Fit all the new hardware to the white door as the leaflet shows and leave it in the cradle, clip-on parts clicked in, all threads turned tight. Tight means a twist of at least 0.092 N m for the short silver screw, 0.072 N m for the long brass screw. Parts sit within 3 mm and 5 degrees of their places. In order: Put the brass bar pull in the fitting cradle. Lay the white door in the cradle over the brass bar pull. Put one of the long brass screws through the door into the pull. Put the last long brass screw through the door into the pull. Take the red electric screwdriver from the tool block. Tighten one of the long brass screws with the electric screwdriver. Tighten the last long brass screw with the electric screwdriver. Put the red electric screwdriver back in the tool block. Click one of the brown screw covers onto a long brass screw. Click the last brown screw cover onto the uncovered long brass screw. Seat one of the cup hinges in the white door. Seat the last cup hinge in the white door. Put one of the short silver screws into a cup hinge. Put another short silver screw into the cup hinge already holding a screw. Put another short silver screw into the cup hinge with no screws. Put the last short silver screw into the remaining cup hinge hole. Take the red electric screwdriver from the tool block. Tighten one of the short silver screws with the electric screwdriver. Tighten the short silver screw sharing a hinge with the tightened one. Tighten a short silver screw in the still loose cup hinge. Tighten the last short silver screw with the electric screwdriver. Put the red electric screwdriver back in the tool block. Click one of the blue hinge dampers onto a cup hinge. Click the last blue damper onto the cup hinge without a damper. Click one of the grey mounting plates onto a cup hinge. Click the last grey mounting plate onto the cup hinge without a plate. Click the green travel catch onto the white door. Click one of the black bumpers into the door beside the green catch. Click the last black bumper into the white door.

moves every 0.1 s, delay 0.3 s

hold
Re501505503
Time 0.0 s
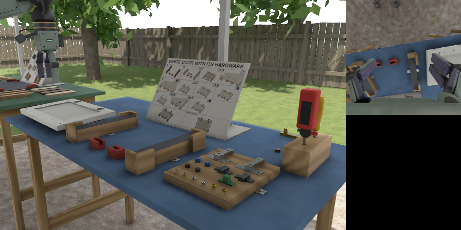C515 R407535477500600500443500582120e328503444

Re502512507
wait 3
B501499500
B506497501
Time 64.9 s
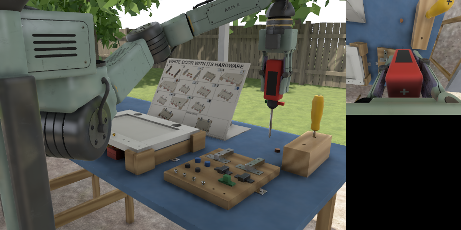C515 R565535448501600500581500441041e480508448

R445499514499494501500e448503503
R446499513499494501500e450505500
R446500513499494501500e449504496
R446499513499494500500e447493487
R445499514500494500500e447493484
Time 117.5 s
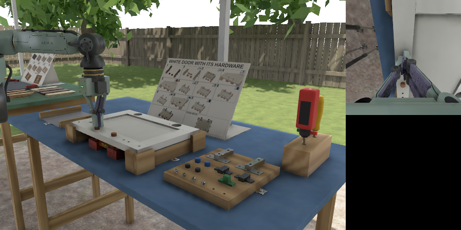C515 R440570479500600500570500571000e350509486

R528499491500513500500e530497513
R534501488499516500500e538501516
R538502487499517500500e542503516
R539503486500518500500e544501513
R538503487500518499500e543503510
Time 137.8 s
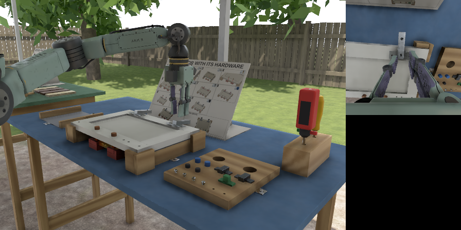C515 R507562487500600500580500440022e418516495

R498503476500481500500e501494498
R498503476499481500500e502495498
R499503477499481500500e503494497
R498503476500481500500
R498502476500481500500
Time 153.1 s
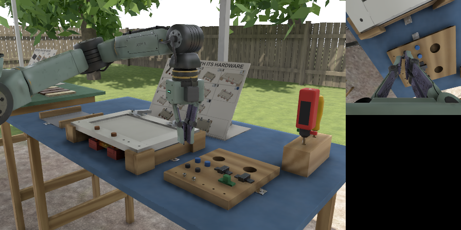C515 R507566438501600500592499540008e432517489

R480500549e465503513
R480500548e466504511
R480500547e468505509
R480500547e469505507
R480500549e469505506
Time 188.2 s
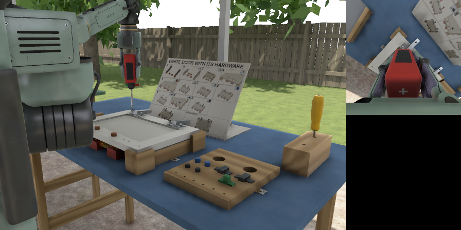C515 R462536530501600501600499501042e424508454

R500509501
hold
hold
R500509501
hold
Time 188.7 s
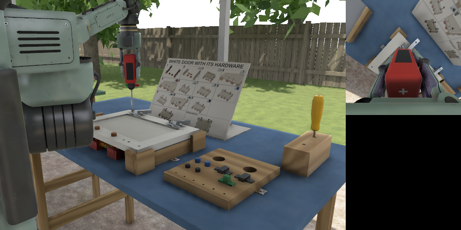C515 R462536530500600501600500501042e424508454

R500509501
hold
R499509501
hold
R500509501
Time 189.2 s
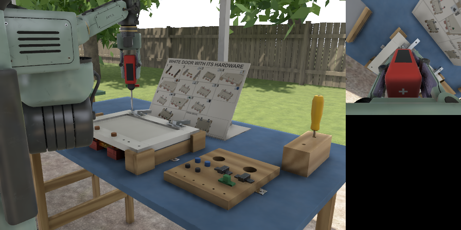C515 R462537530500600501600500501042e424508454

R500509501
hold
R499509501
R499509501
R500509501
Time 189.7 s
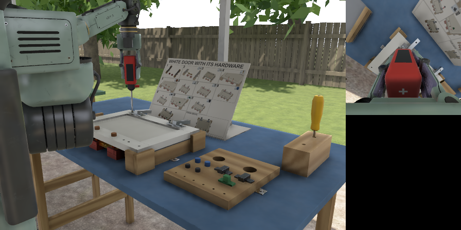C515 R462537530500600501600500501042e424509454

R500509501
hold
R499510501
hold
hold
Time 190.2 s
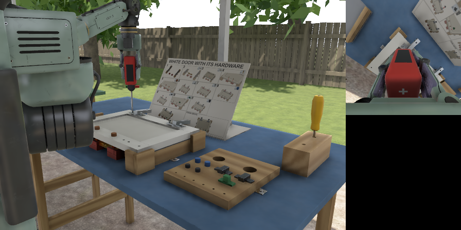C515 R462538530500600501600500501042e424509454

hold
R500509501
R500509501
R500510501
hold
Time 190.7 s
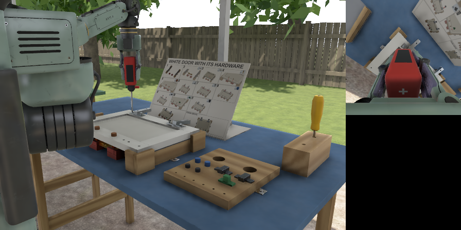C515 R462538530501600501600499502042e423509454

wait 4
R500502501499499501500
R500494500499496501500
R503488497
R508483491500500500500
R516489484500503500500
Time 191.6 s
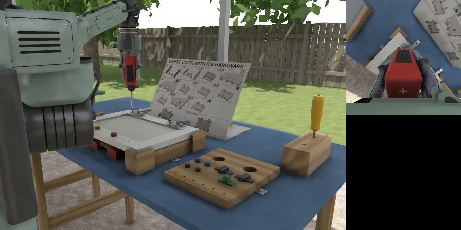C515 R462538531500600500600500506041e424509455

R521497480500504500500
R518502482e492500497
R512502487500501500500e495499498
R506501494499501499500e498499498
hold
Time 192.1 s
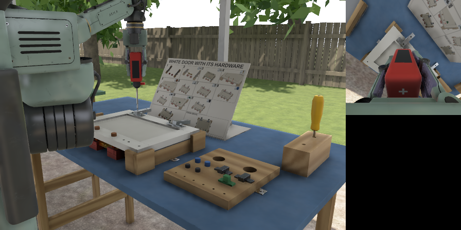C515 R470534523500600501600500502041e422507453

R500499500500500500500
hold
hold
hold
hold
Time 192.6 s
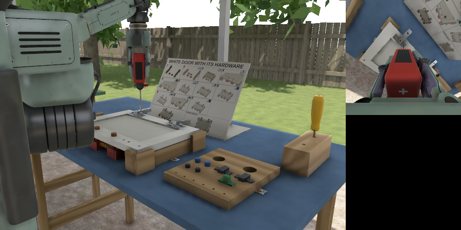C515 R471535521500600500600500501041e422507453

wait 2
R501501499
R501503499
R501504500
R500505500
R500506500
R500508501
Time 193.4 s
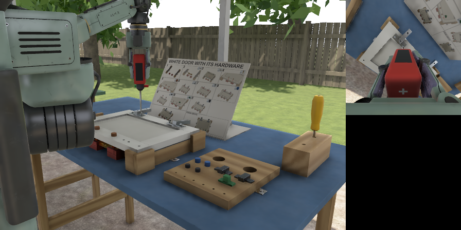C515 R471536521500600500600500501041e421508453

hold
R500509501
hold
R500509501
hold
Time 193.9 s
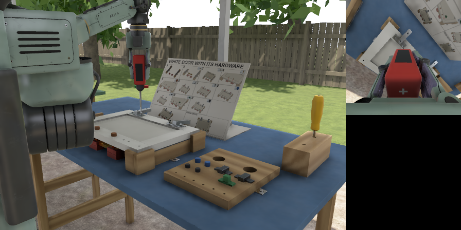C515 R471536521500600501600500501042e421508453

R500509501
hold
R500509501
hold
R500509501
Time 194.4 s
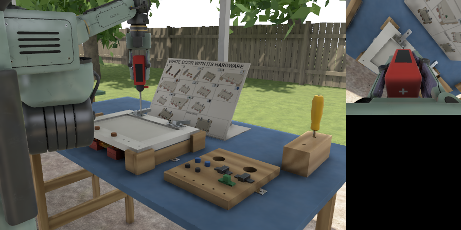C515 R471537521500600501600500501042e421508453

hold
R500509501
hold
R500509501
hold
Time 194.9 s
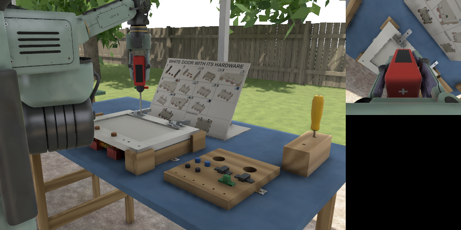C515 R471537521500600501600500501042e421509453

R500509501
hold
R500509501
hold
R500509501
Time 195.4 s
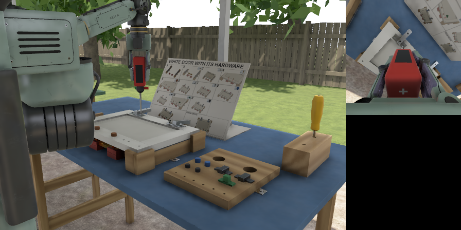C515 R472538521500600501600500501042e421509453

hold
R500508501
R500509501
hold
hold
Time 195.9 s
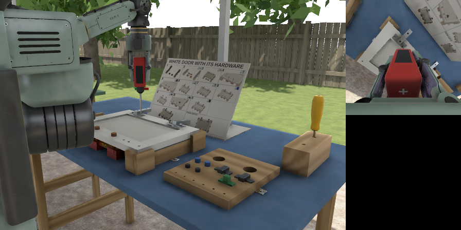C515 R472538521500600501600500502042e420509453

R500510501
hold
hold
R500509501
hold
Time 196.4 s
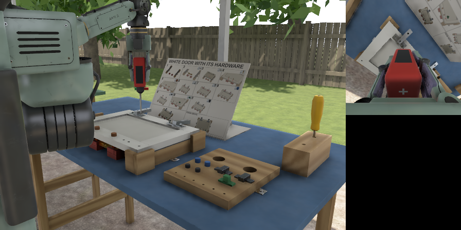C515 R471538521500600501600500504042e420509453

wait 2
R500502501499500500500
R501494500499497500500
R507491494
R514488485
R523492476500501500500e500494498
R529497471e499497498
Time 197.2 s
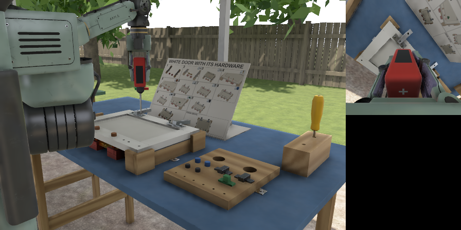C515 R472537521500600500600500506041e421509453

R532498468500502500500e502497500
R533496467e504497500
R533496467499502499500e507496501
R531497470499502500500e509497502
R524500477e508498502
